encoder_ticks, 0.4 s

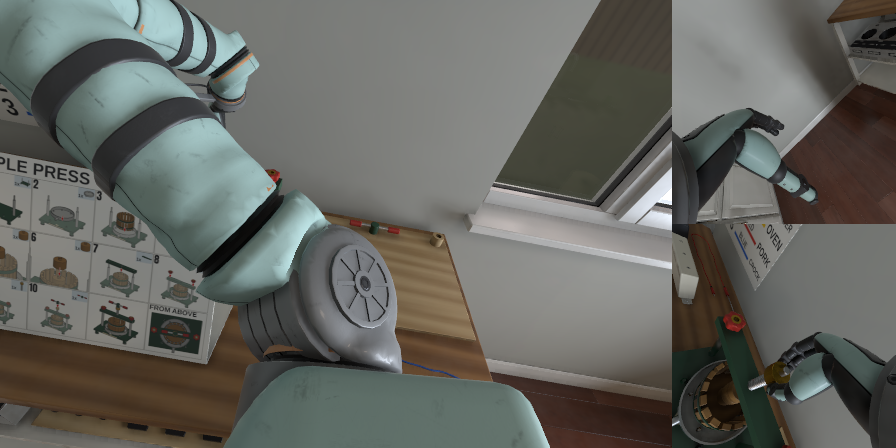R joints 132 38 112 103 -75 -54 -47, 339 -655 1057, 0 1 -100, 49 -87 -1, 22, tips 12 22 104, 18 58 105, 4 56 105. L joints -15 92 49 125 114 -93 62, 395 397 1072, 0 0 -100, -100 0 0, 81, tips 13 10 103, 18 -89 104, 3 -89 105. Torso joints 211. Base. Head -85 38. Camera 85 -86 1345, -3 -79 -62, -98 -9 16
3551,2483,3324,3223,1194,1433,1512,22,12,22,104,18,58,105,4,56,105,1872,3094,2605,3472,3350,995,2749,81,13,10,103,18,-89,104,3,-89,105,211,0,0,2048,1081,2480

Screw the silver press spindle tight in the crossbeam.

3371,2358,3254,3140,913,1373,2366,7,15,41,99,17,48,102,4,50,103,1872,3092,2606,3472,3350,995,2748,81,13,10,103,18,-89,104,3,-89,105,211,0,0,2048,1082,2480
